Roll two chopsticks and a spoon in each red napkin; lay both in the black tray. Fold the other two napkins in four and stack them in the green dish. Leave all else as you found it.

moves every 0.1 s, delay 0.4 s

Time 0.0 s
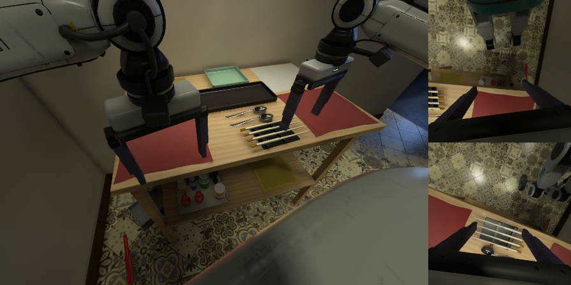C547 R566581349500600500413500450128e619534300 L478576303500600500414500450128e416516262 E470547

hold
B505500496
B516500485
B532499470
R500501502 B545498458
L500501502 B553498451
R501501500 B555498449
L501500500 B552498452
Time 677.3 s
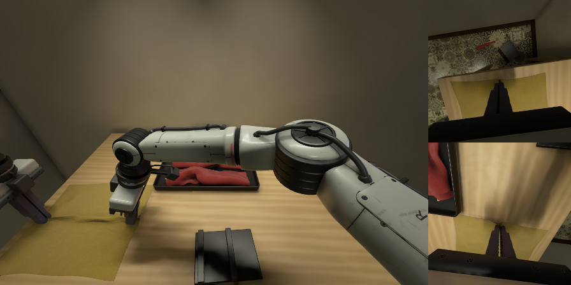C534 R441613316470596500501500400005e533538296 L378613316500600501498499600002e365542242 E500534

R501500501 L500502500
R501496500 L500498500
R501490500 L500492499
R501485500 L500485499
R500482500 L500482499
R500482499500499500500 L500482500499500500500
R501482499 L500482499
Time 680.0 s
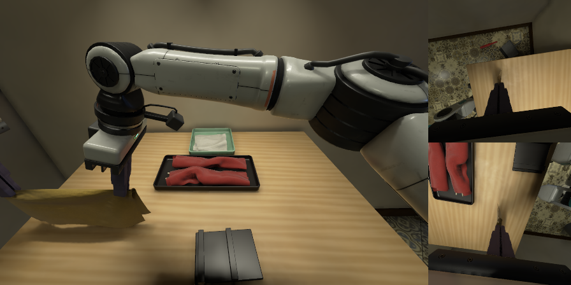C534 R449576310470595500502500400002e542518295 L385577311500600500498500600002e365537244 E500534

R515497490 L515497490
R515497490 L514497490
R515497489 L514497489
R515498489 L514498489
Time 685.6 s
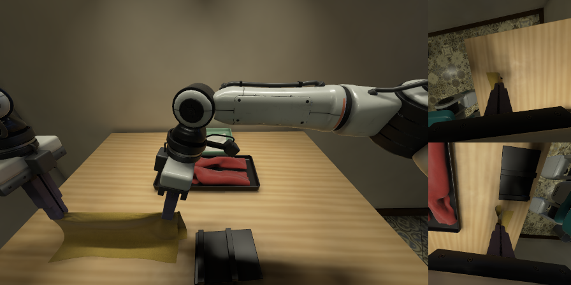C534 R473590305471595490502490401002e567525299 L410590306500600490498510600002e368537252 E500534

R500496502 L499495502
R500493504501499500500 L500492503501500500500
R500490505 L500490504
R500489505502500500500 L500489505501500500500
R500488505 L500489506502500500500
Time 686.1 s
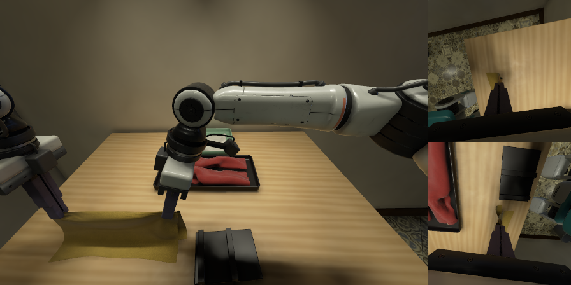C534 R473589305471595490502490401002e567525299 L410590306500600490498510599002e368537252 E500534

R500488506501500500500e500491498 L500488506
R500488506501500500500 L500488506501500500500
R500489506502500500500 L500489506501500500500
R500489507 L499490507502500501500
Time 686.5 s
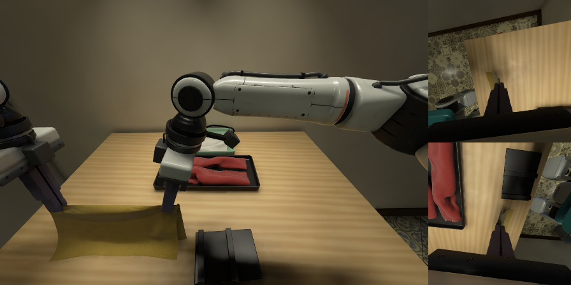C534 R473585307471595492502492400002e567523299 L410585308500600492498508600002e369536253 E500534

R500490508502500500500 L499490508
R500492509 L500491509502500500500
R500492510502500500500 L500492510
R500492511 L499493511502500500500
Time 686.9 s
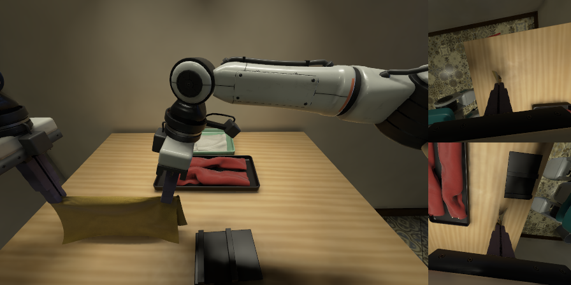C534 R473579310471595494502495400002e566520298 L410580311500600495498505600002e370535255 E500534

R500493511502500500500 L500493511
R500494511 L500493511502500500500
R500494511502500500500 L499494511
R500494511502500500500 L499495512502500500500
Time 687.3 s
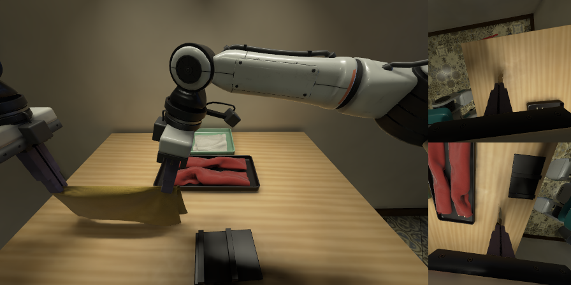C534 R473576315470595496502497400002e565519298 L410577315500600497498503600002e371533258 E500534

R500496512 L500496512
R500498512 L500498512501500501500
R500500513 L500500512
R500502513 L499501512
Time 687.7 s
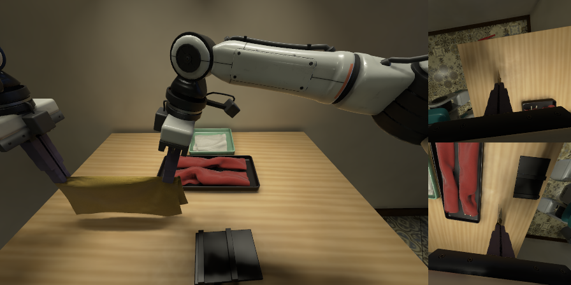C534 R473573319470595499502500400002e564518298 L410574320500600499498501600002e373532260 E500534

R500502512 L499502513
R500502512e494499500 L500502513
R500503512 L500503512
R500504512 L499504511
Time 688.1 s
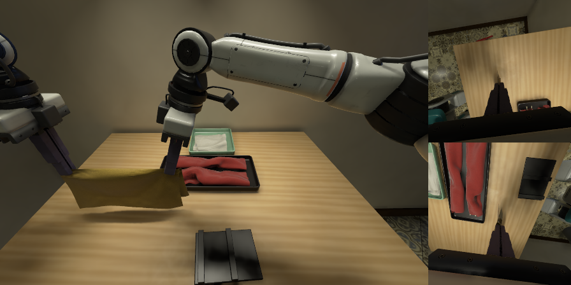C534 R473573325470595499502500400002e562519298 L410574325500600500498500600002e375532264 E500534

R500506509 L499506509
R500507505 L500507506
R500509501 L500509501
R500510498 L500510497
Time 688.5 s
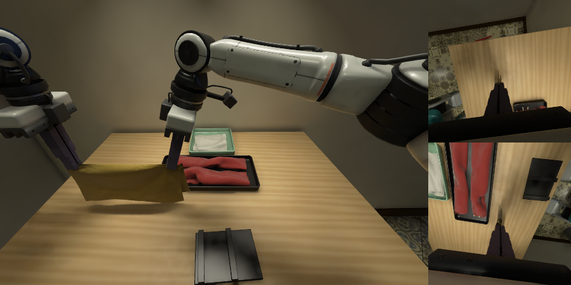C534 R473574330470595499502500400002e560520298 L409575331500600500498500600002e377532268 E500534

R501510495 L500510494
R501510493 L500510493
R500509491 L500509492
R500508491 L500508491
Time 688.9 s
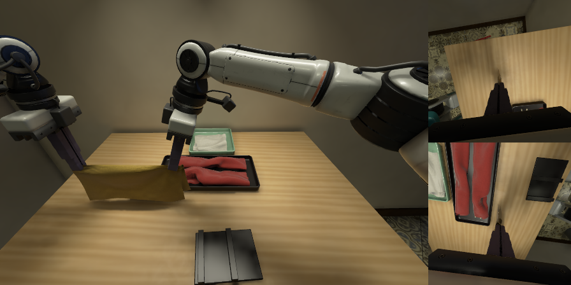C534 R473578331470595499502500400002e560522299 L410579331499600500498500600002e377533268 E500534

R500505494 L500505493
R500503496 L500503496
hold
hold
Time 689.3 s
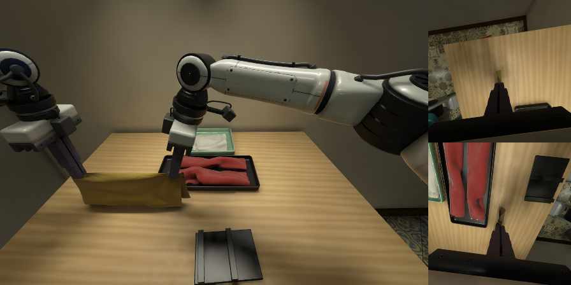C534 R473581328470595499502500400002e562523299 L410582329499600500498500600002e375534265 E500534

hold
hold
hold
hold
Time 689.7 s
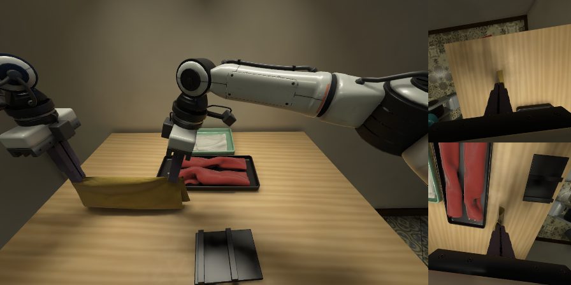C534 R473583327470595499502500400002e563524299 L410583327500600500498500600002e374535264 E500534

hold
hold
hold
hold
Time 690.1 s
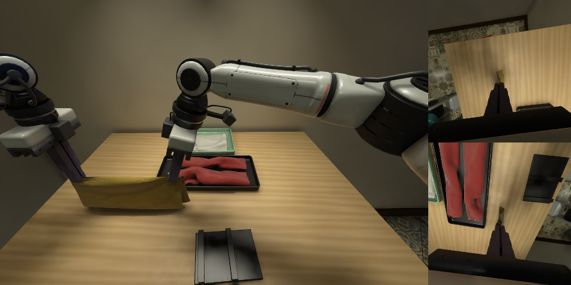C534 R473583327470595499502500400002e562524299 L410583327500600500498500600002e374535264 E500534

hold
hold
R501502500 L500502500
R501505500 L500505499
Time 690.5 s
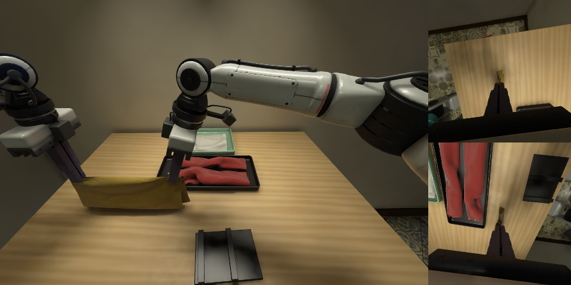C534 R473583327470595499502500400002e562524299 L410583327500600500498500600002e374535264 E500534

R501509499 L500509499
R500511499 L500511499500500499500
R500512497501500500500e502501500 L500512497
R500511494 L500512495
R501510492501500500500 L500511492501500500500
R501510491501500500500 L500509491502500500500
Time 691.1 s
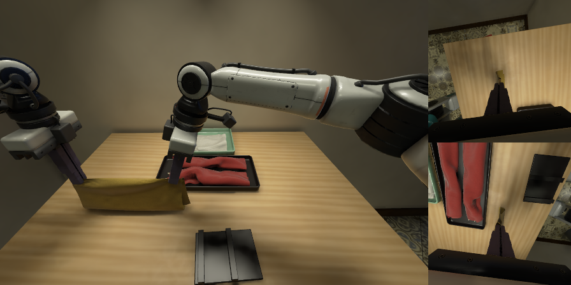C534 R473585326470595499502500400002e563525300 L410586327500600500498500600002e374536263 E500534

R501509490502500500500 L500509489502500500500
R500509489502500499500 L500509489
R500509489502500499500 L500509489501500500500
R500508490501500500500 L500508491502500500500
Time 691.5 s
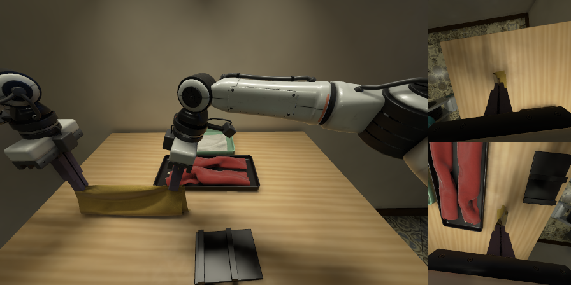C534 R473589324470595500502501400002e564525299 L410590325500600501498499600002e372538261 E500534

R501505493 L500506493
R501504496500500500500 L499504495
hold
hold
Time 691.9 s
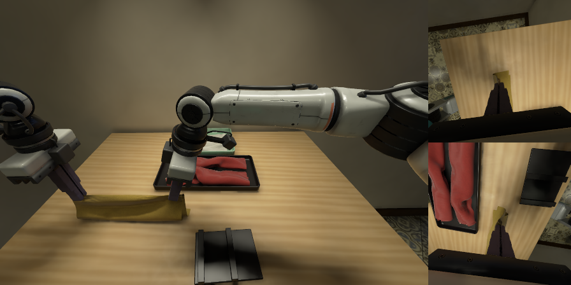C534 R473593319471596503502504400002e566526299 L410594320500600503498497600002e370539256 E500534

R500500500
hold
hold
R500498501 L500498501501500500500
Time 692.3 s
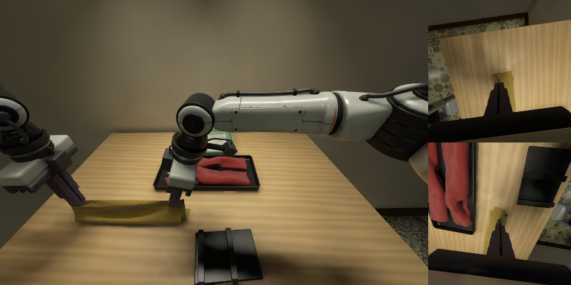C534 R473595317470595504502505400002e567526299 L410596318501600505498495600002e368540253 E500534

R500496503498500500500 L500496503502500500500
R500493505495500500500 L500492506504500501500e500495499
R500491506494500500500 L500489508505500501500e500494499
R500489507493500500500 L500487508506500500500
R500489507492500500500 L500487509506500500500
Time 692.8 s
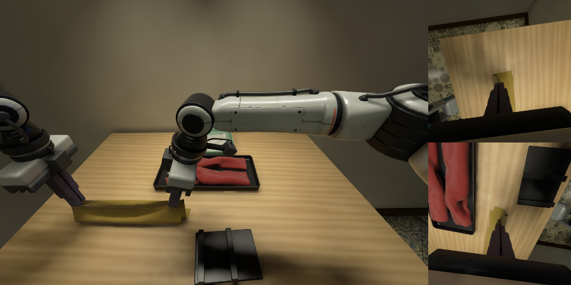C534 R473595318471595503502504400002e566526300 L410595318501600505498495600002e368540253 E500534

R500489508492500500500 L499487509507500501500
R500489508493500500500 L500488509507500501500
R500489507493500499500 L500488507506500500500
R500489507493501499500 L500489505506500500500
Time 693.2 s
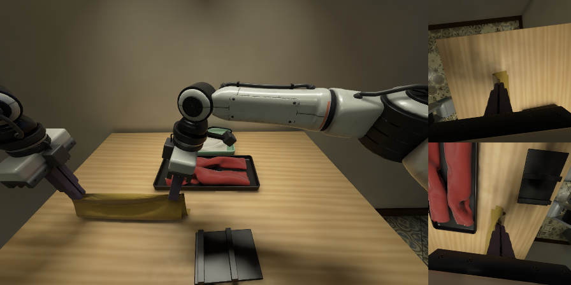C534 R473591321470595494502494400002e564528300 L410591322500599513498487599002e368538252 E500534

R500490505493501500500 L500490504506500500500
R500489504493500500500 L500490503506500500500
R500489503492500500500 L500491503507500500500
R499490503492500500500 L499491503507500500500
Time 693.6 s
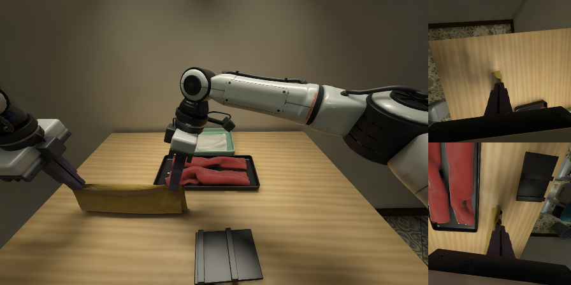C534 R473586323471594484502484401002e560528300 L410586325499598521498479598002e368537251 E500534

R500490503493500499500 L499490503506500500500
R500490503493500499500 L500490502506500500500
R500490504493500500500 L500491502506500500500
R500491503493500500500 L500492503506500500500
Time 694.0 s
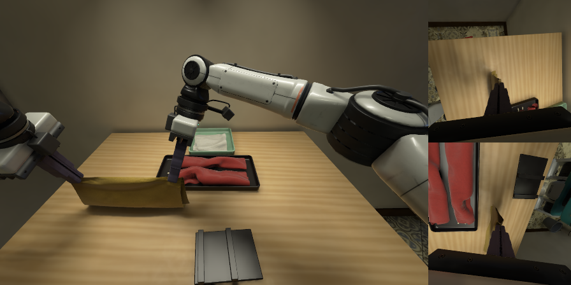C534 R473581326471591472501471404002e552529300 L410581326499595532499468595002e366537247 E500534

R500493501495500500500 L500494503504500500500
R500496500497500500500 L500496501502500500500
hold
L500499500501500500500
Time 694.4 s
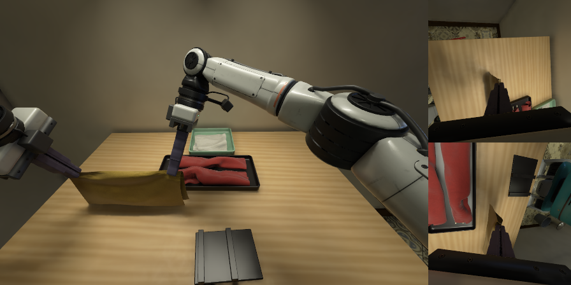C534 R473577327471588462501461408002e542529298 L410577327499591541498459591002e365537244 E500534

R500500500
hold
hold
hold
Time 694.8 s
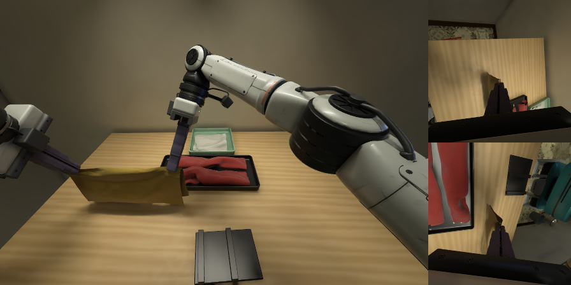C534 R473575327471586459501457410002e539529297 L410576328499590543498457590002e365537243 E500534

hold
hold
hold
hold
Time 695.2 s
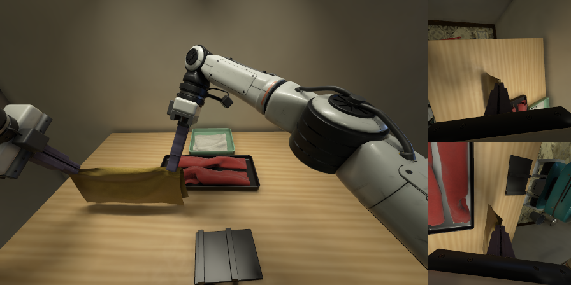C534 R473575327471586459501457410002e539529297 L410576328499590544498456590002e365537243 E500534

hold
hold
R500501500 L500502500
R500503500499499500500 L500504500
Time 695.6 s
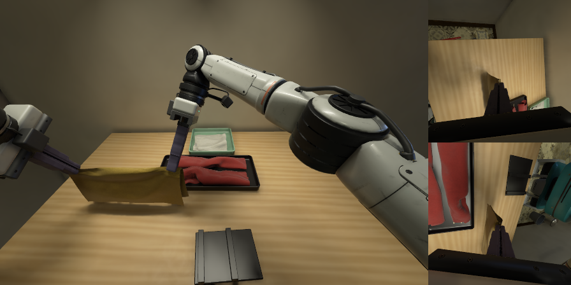C534 R473575327471586459501457410002e539529297 L410576328499590544498456590002e365537243 E500534

R500507500 L499506499
R500509499 L499508498500499500500
R501509497 L500509497
R501508495 L501509496
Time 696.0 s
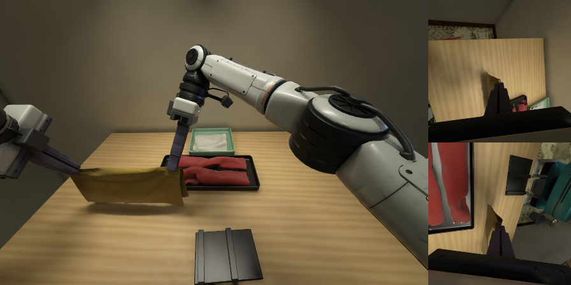C534 R473575327471586459502457410002e538529297 L410576328499590544498456590002e365538243 E500534

R500507494e510499504 L500508494
R500506492499500500500e510500503 L500506492
R500506492 L500506492
R500507494 L500506493
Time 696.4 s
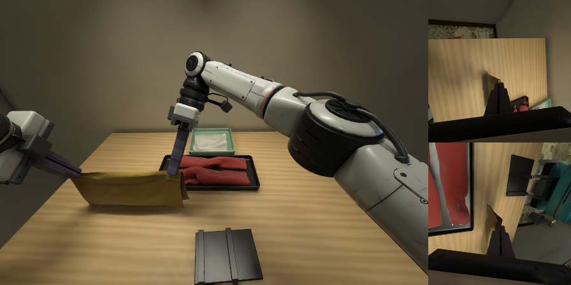C534 R473579326471586458502457410002e541531298 L410580327499590544498456590002e365538241 E500534

R500508498 L499507496499500500500
R499509501 L499508499
R499510503 L499509502
R499510503 L499510504
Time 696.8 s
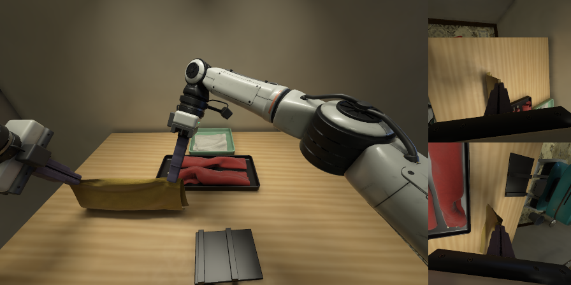C534 R473582323471586458502456410002e546532299 L410582324499590544498456590002e364539238 E500534

R499509502501500500500 L499510503
R499509500502500500500 L499509502
R500508498503500499500 L499508498
R500507495504500500500 L499507495499500500500
